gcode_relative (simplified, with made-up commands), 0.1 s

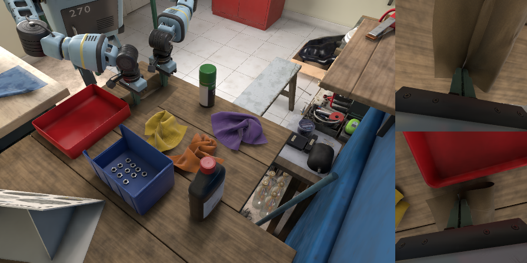R 582 -48 21, -4 -1 -100, -96 -29 5, 2. L 547 104 20, -5 -1 -100, -95 -29 5, 2. Base. Camera 1390 -309 750, -54 38 -75, 58 81 -1

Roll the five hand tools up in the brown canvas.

T1 G91 G1 X0.0 Y0.0 Z0.0 A0.0 B0.0 C0.0 S5.3
T2 G91 G1 X0.0 Y0.0 Z0.0 A0.0 B0.0 C0.0 S5.1
